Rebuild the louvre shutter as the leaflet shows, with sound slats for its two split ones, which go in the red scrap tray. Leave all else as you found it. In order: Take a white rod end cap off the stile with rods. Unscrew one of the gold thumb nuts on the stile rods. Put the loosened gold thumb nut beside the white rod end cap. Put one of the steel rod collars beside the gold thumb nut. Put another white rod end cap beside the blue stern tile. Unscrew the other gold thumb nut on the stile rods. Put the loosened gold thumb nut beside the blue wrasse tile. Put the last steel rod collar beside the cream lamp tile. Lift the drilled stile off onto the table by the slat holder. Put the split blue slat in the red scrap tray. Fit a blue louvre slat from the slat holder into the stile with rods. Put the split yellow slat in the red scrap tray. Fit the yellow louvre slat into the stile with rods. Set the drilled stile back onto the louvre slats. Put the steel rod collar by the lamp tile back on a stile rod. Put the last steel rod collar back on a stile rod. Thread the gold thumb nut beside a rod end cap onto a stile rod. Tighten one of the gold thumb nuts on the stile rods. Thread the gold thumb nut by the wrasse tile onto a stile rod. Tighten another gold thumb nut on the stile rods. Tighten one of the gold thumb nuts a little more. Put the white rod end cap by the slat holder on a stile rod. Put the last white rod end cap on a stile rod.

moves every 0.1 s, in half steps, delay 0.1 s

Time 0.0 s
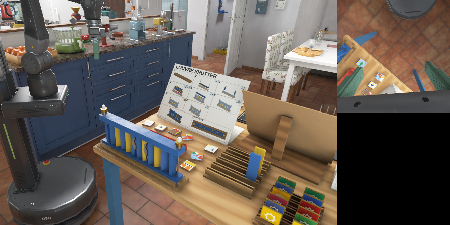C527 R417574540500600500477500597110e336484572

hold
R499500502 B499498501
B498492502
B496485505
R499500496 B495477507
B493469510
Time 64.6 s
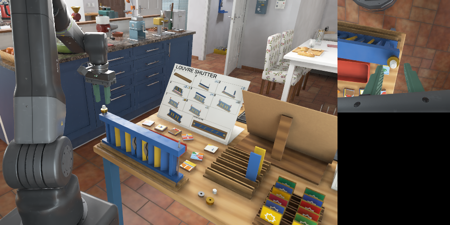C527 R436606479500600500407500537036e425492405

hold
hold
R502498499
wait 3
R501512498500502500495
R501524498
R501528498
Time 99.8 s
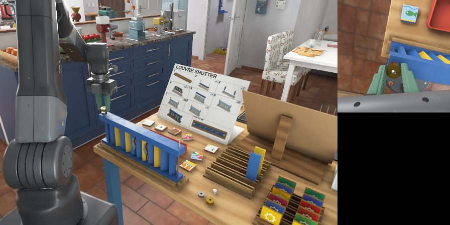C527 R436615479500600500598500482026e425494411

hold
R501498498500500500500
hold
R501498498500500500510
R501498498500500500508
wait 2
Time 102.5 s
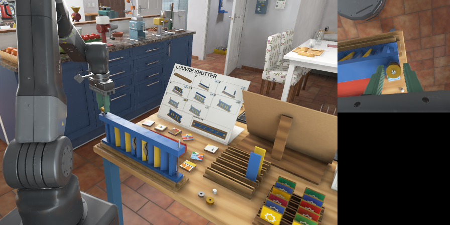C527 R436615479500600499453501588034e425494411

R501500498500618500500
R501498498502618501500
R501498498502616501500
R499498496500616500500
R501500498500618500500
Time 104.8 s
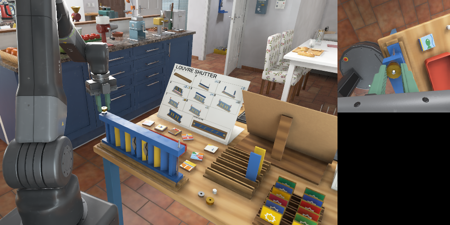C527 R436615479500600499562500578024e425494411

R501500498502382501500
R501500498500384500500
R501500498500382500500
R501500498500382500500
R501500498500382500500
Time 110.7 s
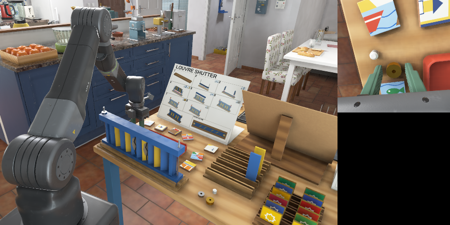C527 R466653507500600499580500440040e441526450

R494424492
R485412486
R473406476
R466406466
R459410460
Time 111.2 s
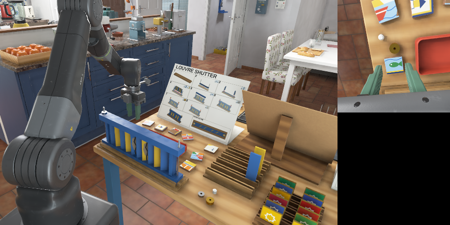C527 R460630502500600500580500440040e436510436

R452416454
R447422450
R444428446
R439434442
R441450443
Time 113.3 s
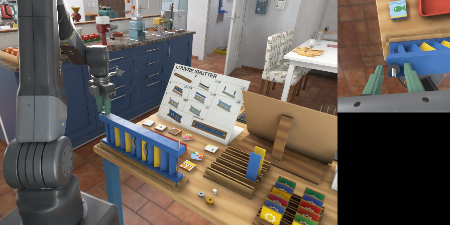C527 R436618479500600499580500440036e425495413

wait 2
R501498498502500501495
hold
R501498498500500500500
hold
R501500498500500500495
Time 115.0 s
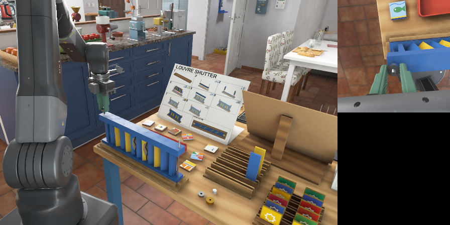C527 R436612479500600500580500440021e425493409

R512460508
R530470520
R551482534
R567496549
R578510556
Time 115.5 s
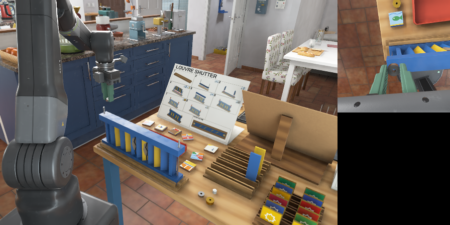C527 R444604485500600499580500440021e429494412

R580526557
R578540556
R573552553
R566564547
R556574538
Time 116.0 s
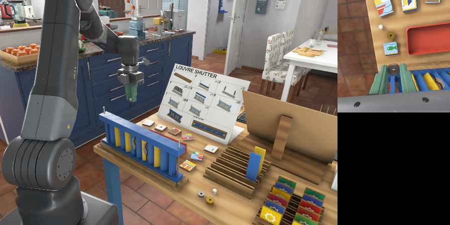C527 R467617502500600499580500440021e439507431

R547584533
R538590527
R530596520
R519598513
R512594508
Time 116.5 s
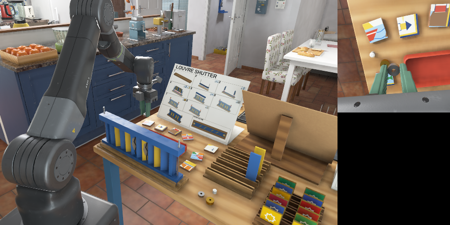C527 R476640509500600499580500440021e446523447

R508580502
R502558501
R500534500
R501512498
hold
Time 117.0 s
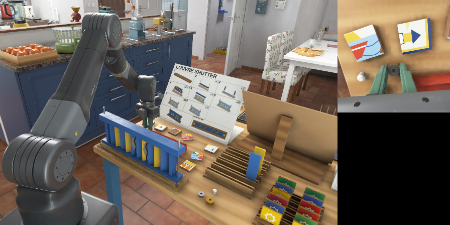C527 R478657510500600499580500440021e448531453

hold
hold
R499500498500500500537
hold
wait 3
R500498500
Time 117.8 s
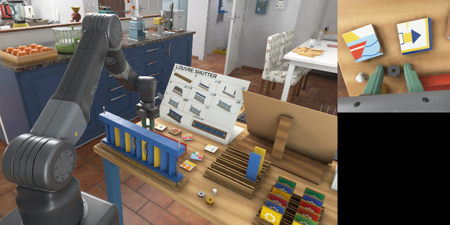C527 R478657510500600500580500440057e448532453

hold
hold
R501488498
R501468498
R500444492
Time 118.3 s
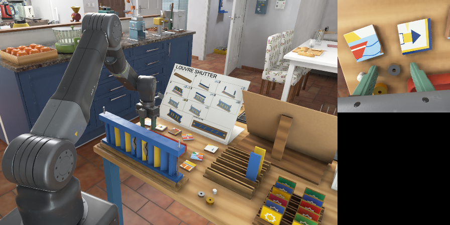C527 R478654510500600500580500440058e448530452

R498426483
R496414468
R497412449
R495418432500506500500
R496426424500516500500
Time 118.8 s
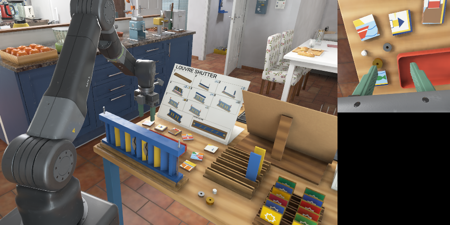C527 R477632500500600500579500438058e445513437

R495432418500538500500
R495438412500566500500
R494446409498586501500
R493454411498596501500
R492462413498598499500
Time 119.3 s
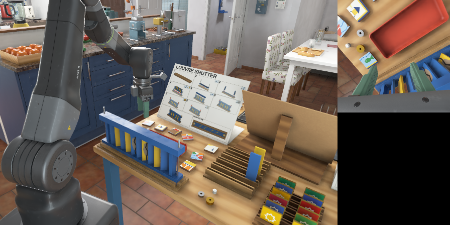C527 R475616476500600500526500403058e442497415

R494466409498598499500
R494476409500594500500
R495490412500582500500
R495506428498564499500
R496520453498542501500
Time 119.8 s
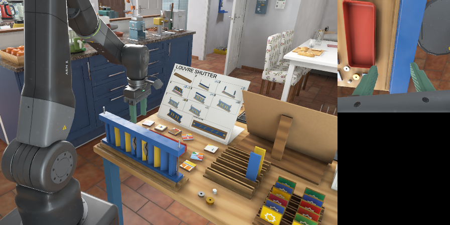C527 R474612453500600500448500415058e439489396

R498522477499522502500
R500512492500508500500
hold
hold
hold
hold
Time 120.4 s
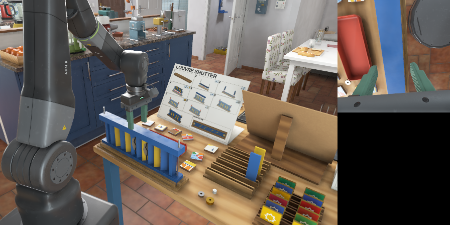C527 R474615450500600500440500420058e439489397

R499510498
R499522498
R500528500
R500530500
R499528498
R499522498
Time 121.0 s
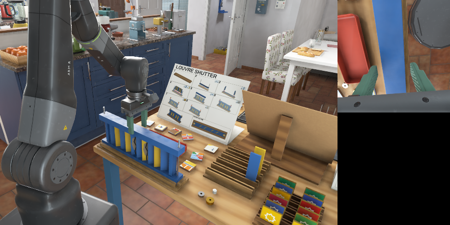C527 R474621450500600500440500420058e441491403

R498512499
hold
hold
R501498498
R501498498500500500460
R501500498500500500460
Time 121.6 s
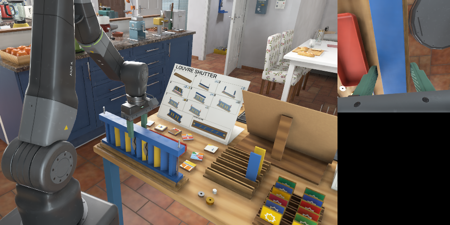C527 R474624450500600500440500420058e441492404

R500500500500500500460
R498498499500500500460
R499498498500500500490
R501498498500500500490
R501496498500500500490
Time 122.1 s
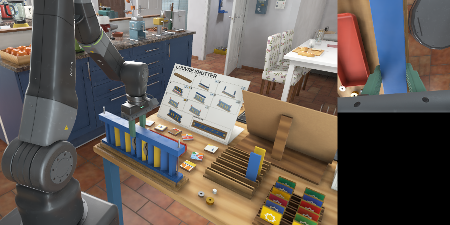C527 R474624450500600500440500420040e441492404

R498486499
R498476499
R499472498
R501470498
R501468498
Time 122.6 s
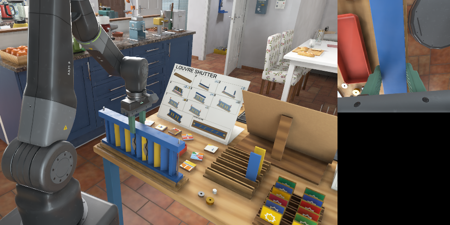C527 R474618450500600500440500420040e440490399

R499468498
R500468500
R500470500
R499472498
R498474499
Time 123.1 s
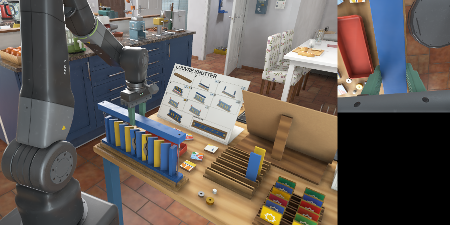C527 R474610450500600500440500420040e438488393

R500484500
R500494500
hold
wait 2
R512482495
R529468491
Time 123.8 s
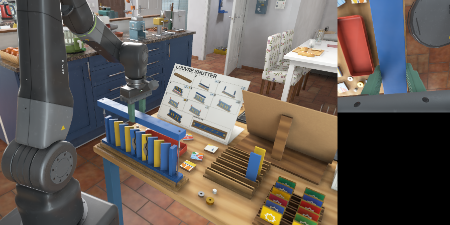C527 R474608450500600500440500420040e437487391

R554472486
R573482483
R584494479
R589504478
R589514478501506498500
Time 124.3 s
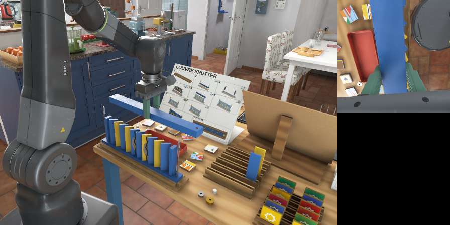C527 R492603446499600500440499420040e444488392

R587520478501514498500
R586524480499530498500
R584528479499546498500
R582534479500560500500
R580538480500572500500
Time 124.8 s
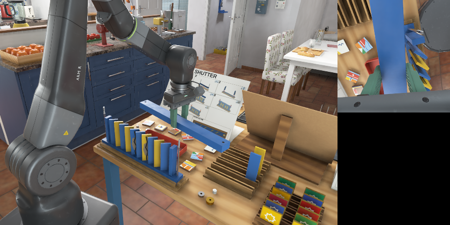C527 R516610440500600500420499440040e459494399

R576542481501580498500
R571546482499584498500
R567552483499584498500
R562558486501584498500
R554564486501580498500
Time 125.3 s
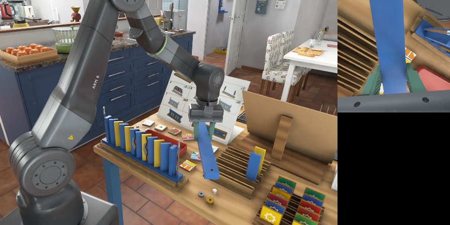C527 R537624436500600499401500515040e477504406

R547572488500576500500
R534578490500566500500
R521578491501554498500
R509562496501534498500
R502542499500516500500
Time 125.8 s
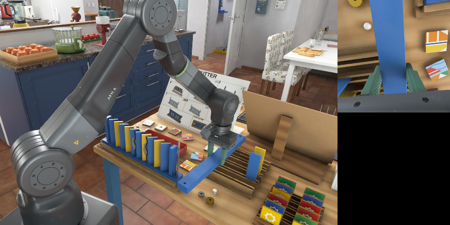C527 R547645433500600500429500570040e491517412

R500520500500506500500
hold
R497500497
hold
R497500497500500500510
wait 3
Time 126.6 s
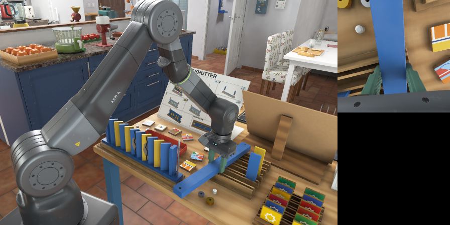C527 R547649433500600500432500573040e492519413

hold
hold
R498494499
R498478501
R498460501
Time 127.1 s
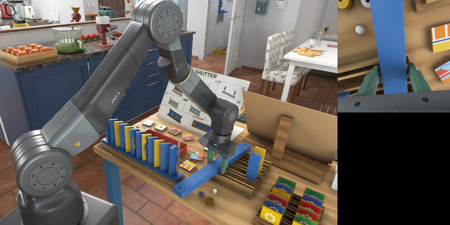C527 R547648433499600500432500573050e492518412

R492446500501498498500
R483440502501494498500
R460436510500486500500
R436436516499478502500
R418440519500472500500
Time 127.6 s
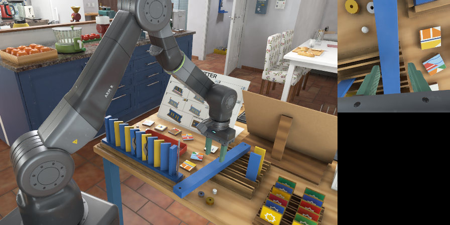C527 R541633435500600500427500568050e480507408

R409448521500468500500
R405454522500464500500
R403458523499462502500
R400460525499460502500
R398464524500460500500
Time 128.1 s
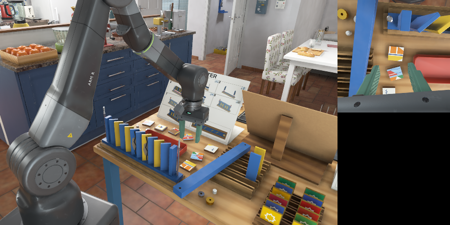C527 R516620441500600500408500540050e460495403

R398470524500460500500
R398474524499460502500
R398478524501462502500
R398482524502466501500
R403494523500472500500
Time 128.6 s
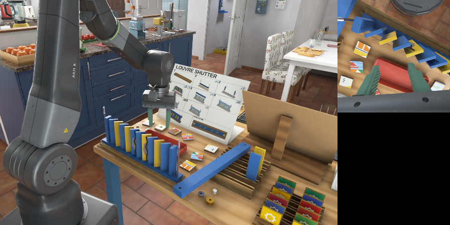C527 R488613448500600500400500504050e443489397

R411506522499476502500
R438518516499482502500
R464526511501490502500
R484518504501496502500
hold
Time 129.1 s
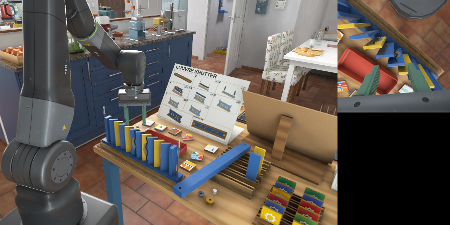C527 R471616453500600500401500487050e438490399

R499500498500500500500
R500500500
R500502500
R500516500
R498534499
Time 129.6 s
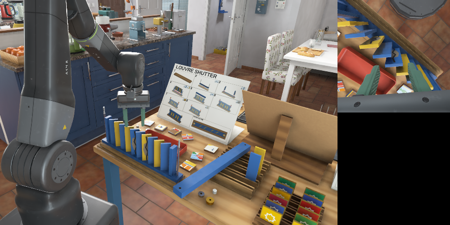C527 R471617453500600500401500486050e439490400

R498540499
R500536500
R501522498
hold
hold
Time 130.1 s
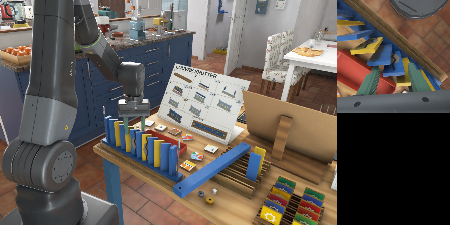C527 R471626453500600500401500486050e440493406

hold
R498500499500500500497
hold
R501498498
R501498498
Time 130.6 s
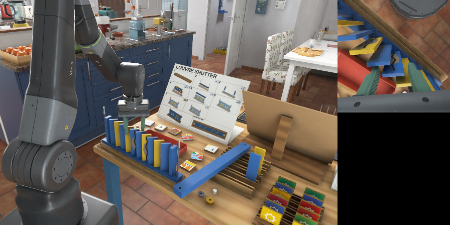C527 R470625453500600500401500486050e440493406

hold
hold
hold
R501500498500500500497
hold
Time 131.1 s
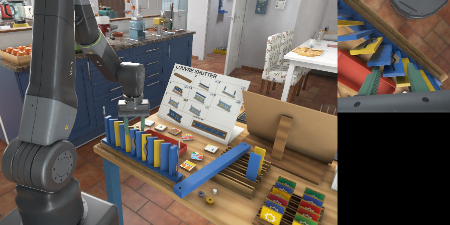C527 R471626453500600500401500486044e440493407

R498498499500500500497
R498498499
R501498498500500500497
R501500498
R501500498502500501497
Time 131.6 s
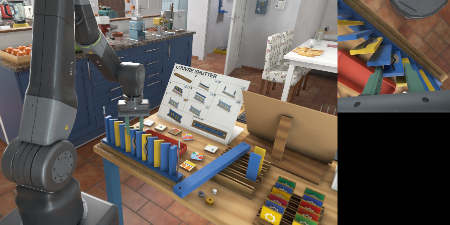C527 R471625453500600499401500486038e440493407

hold
R499498498500500500497
hold
hold
R500492500
